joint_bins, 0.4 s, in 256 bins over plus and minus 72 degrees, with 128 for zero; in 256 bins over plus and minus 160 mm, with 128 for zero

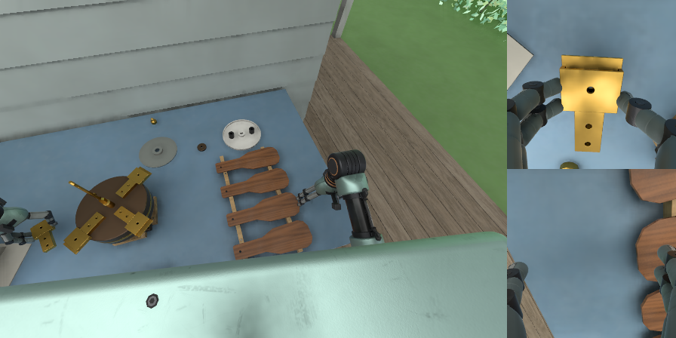R joints -9 10 119 10 -109 -85, 358 -269 80, 0 0 -100, 0 100 0, 126, tips 0 -75 146, 12 74 147, -12 74 147. L joints -3 62 61 66 -75 98, 350 683 73, -1 1 -100, 56 -83 -1, 52, tips 0 33 145, 12 -35 146, -12 -35 146. Torso joints 765. Base. Camera 118 -5 750, 50 -5 -87, -10 -99 0

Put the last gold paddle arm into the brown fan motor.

128 128 128 128 128 128 255 128 128 128 128 128 128 128 128 128 139 130 152 121 106 165 75 128 128 128 128 128 128 128 128 128 128 128 128 128
